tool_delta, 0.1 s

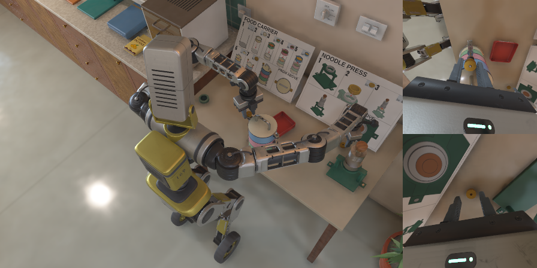R 467 1293 750, 2 100 0, 13 0 -99, 42. L 48 1119 813, 0 100 0, 90 0 43, 30. Base. Camera 1341, -12 83 54, 99 14 0

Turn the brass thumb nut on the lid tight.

R500500500 L500500500500500440500 B500500500
